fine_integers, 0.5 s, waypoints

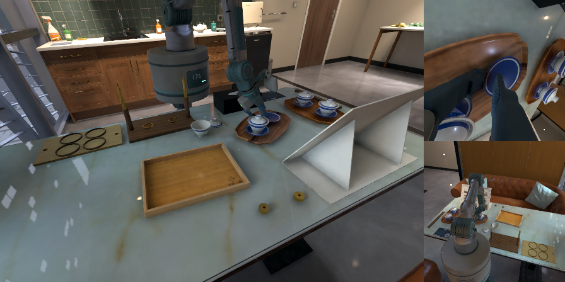R 586 9 779, 22 49 -85, 35 77 53, 21. Base. Camera 988 -703 1187, -60 57 -56, 71 71 -3
58577,887,77923,6246,28411,8223,2100,0,0,0

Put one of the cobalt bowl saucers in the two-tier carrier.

58616,961,76944,6246,28394,8203,2100,16,-33,-2
